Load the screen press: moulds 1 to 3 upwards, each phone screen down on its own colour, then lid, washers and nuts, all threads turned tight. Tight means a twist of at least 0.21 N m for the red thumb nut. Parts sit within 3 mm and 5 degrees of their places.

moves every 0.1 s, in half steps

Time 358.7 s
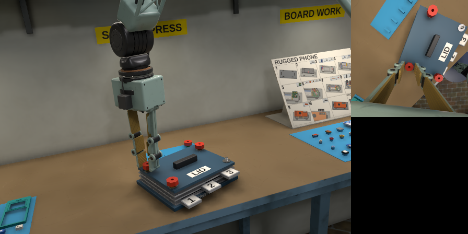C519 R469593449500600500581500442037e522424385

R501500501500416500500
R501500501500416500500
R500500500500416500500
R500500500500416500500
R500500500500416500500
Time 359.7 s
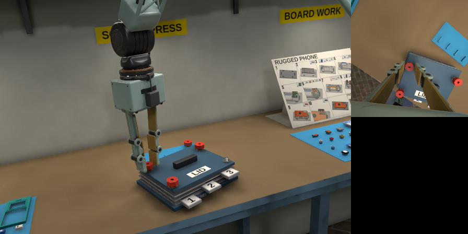C519 R469593449500600500563500578037e522424385

R500500500501416499500
R500500500501416499500
R500500500500416500500
R500500500500416500500
R500500500500418500500
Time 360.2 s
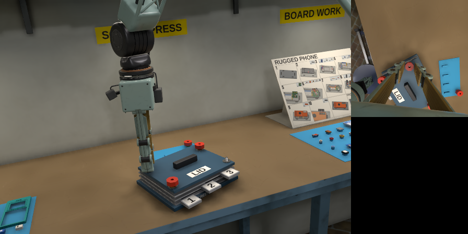C519 R469593449500600500492500600037e522424385

R499500499500418500500
R500500500500416500500
R500500500500416500500
R500500500500416500500
R500500500500416500500
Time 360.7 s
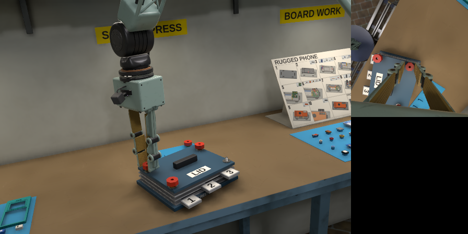C519 R469593449500600500426500567037e522424385

R500500500500416500500
R500500500500416500500
R500500500500416500500
R500500500500420500500
R500500500500444500500
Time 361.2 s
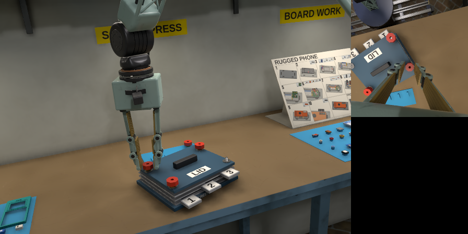C519 R469593449500600500400500499037e522424385

R500500500500476500500
hold
R500500500500500500489
hold
hold
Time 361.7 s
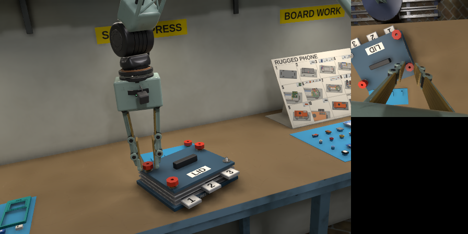C519 R469593449500600500401500487030e522424385

hold
R501500501500504500500
R501500501500528500500
R501500501500560500500
R501500501500580500500
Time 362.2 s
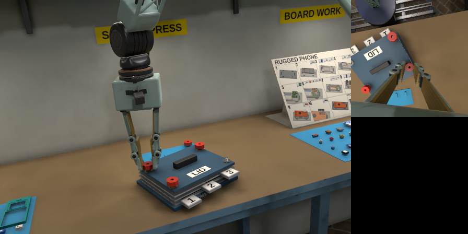C519 R469593449500600500400500507029e522424385

R501500501500586500500
R501500501500586500500
R501500501500586500500
R503500500500586500500
R503500500500586500500
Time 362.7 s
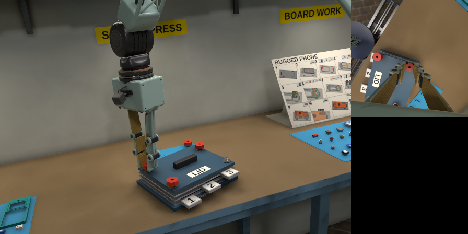C519 R469593449500600500432500574029e522424385

R503500500500584500500
R503500500500584500500
R503500500500586500500
R503500500500586500500
R503500500499586499500
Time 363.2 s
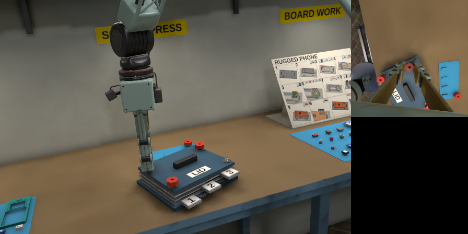C519 R469593449500600500501500600029e522424385

R503500500499586499500
R503500500500586500500
R503500500500584500500
R503500500500584500500
R503500500499586499500
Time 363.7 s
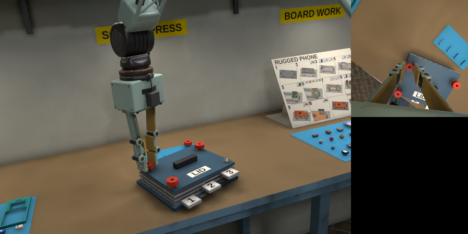C519 R469593449500600500569500572029e522424385

R501500499499586499500
R501500499499586499500
R501500499500586500500
R503500500500586500500
R501500499500584500500
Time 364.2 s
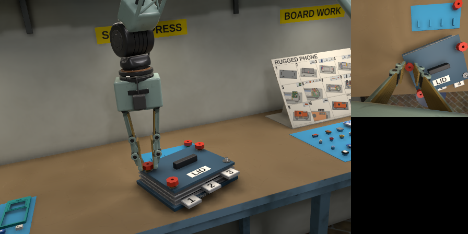C519 R469593449500600500600500504029e522424386

R501500499499584499500
R501500499499586499500
R501500499500586500500
R501500499500584500500
R501500499500584500500
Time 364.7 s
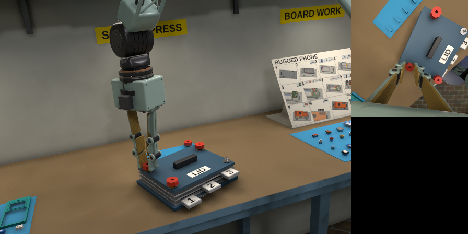C519 R469593449500600500576500435029e522424385

R501500499500586500500
R501500499500584500500
R501500499500584500500
R500500500500584500500
R500500500499584501500
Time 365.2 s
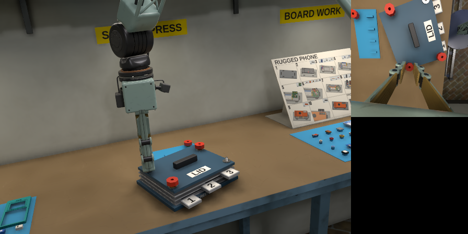C519 R469593449500600500511500401029e522424385

R500500500500584500500
R500500500500584500500
R500500500500584500500
R500500500500570500500
R500500500500538500500
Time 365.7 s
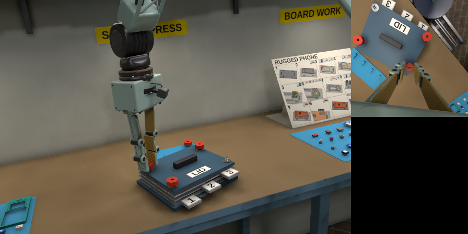C519 R469593449500600500442500419029e522424386

hold
hold
R500500500500498500508
hold
hold
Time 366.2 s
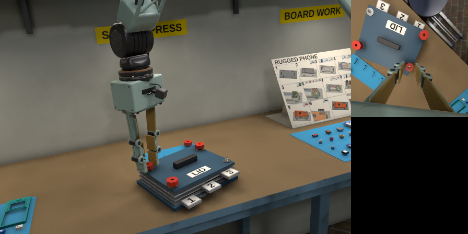C519 R469593449500600500438500421037e522424386

hold
R500498500500496500500
R500498500500470500500
R500500500500438500500
R500502500500420500500
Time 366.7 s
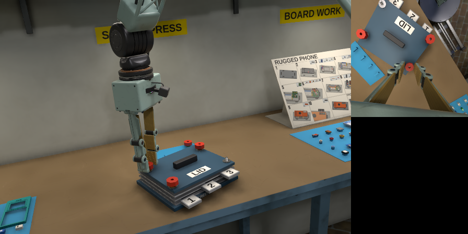C519 R469593449500600500463500407037e522424385

R500500500500416500500
R500500500500416500500
R500500500500416500500
R500500500500416500500
R500500500500416500500
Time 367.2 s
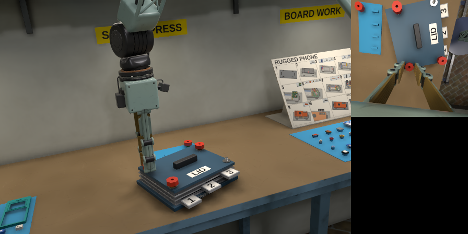C519 R469593449500600500537500407037e522424385

R501500501500416500500
R501500501500416500500
R500500500500416500500
R500500500500416500500
R500500500499416499500
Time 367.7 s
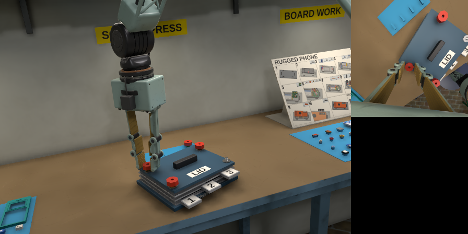C519 R469593449500600500591500458037e522424386

R500500500500418500500
R500500500500418500500
R501500499500416500500
R500500500500416500500
R500500500500416500500
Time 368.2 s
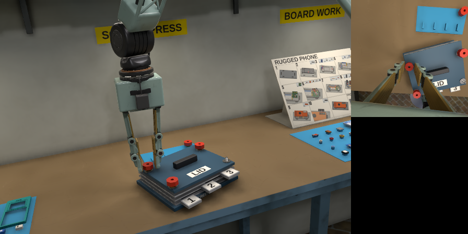C519 R469593449500600500595500531037e522424386

R500500500500416500500
R500500500500416500500
R500500500500416500500
R500500500500416500500
R500500500500418500500
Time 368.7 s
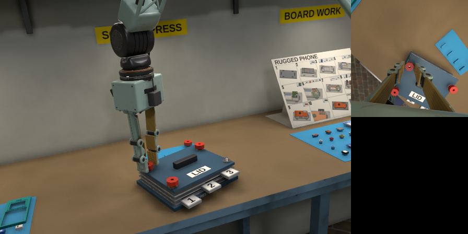C519 R469593449500600500547500588037e522424386

R500500500500418500500
R500500500500416500500
R500500500500416500500
R500500500500416500500
R500500500500416500500
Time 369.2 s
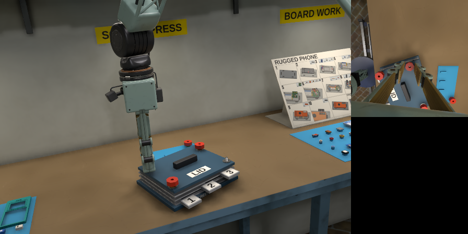C519 R469593449500600500474500597037e522424386

R500500500500416500500
R500500500500416500500
R500500500500418500500
R500500500500416500500
R500500500500416500500
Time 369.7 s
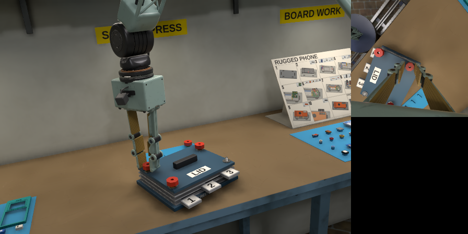C519 R469593449500600500415500553037e522424386

R500500500500416500500
R500500500500416500500
R500500500500416500500
R500500500500436500500
R500500500500468500500
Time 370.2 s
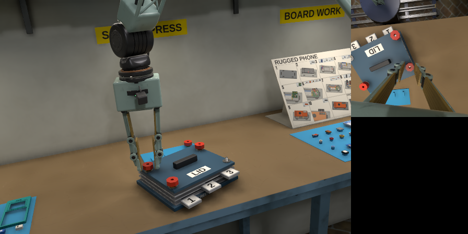C519 R469593449500600500401500489037e522424386

hold
hold
R500500500500500500489
hold
hold
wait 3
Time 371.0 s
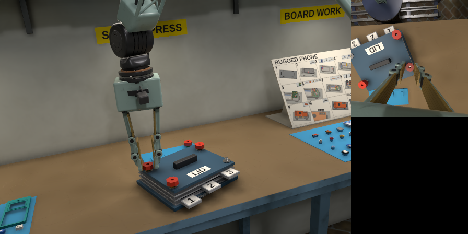C519 R469593449500600500401500488029e522424386

hold
hold
R501500501500518500500
R501500501500550500500
R501500501500576500500
